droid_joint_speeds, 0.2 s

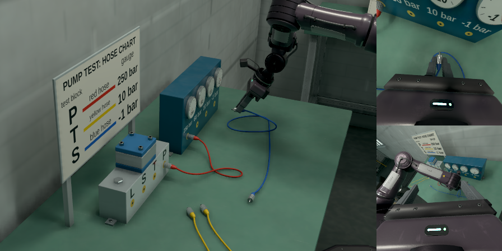R joints 84 62 -24 141 -73 19 -29, 361 -61 513, 44 75 -50, 66 -64 -38, 110. L joints 98 9 -125 90 -63 -22 13, 554 73 79, 47 18 -86, 36 -93 0, 14. Torso joints 759. Base. Camera -76 1661 887, 41 -79 -46, -88 -48 4

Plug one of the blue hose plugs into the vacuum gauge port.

[0.01, -0.01, -0.01, 0.00, -0.01, -0.01, 0.01, 0.00, -0.09, -0.32, -0.03, -0.48, 0.46, 0.14, -0.88, 1.00, 0.000, 0.000, 0.000, 0.00]
